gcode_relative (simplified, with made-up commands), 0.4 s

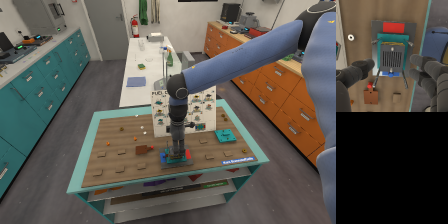R 570 -78 128, 1 -1 -100, -100 -9 -1, 68, tips 0 -46 177, 15 44 178, -15 44 178. Base. Head -4 42. Camera 141 -11 757, 74 -4 -67, -6 -100 0

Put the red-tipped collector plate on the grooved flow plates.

G91 G1 X11.3 Y40.1 Z46.8 A0.0 B0.0 C0.0 S68.5
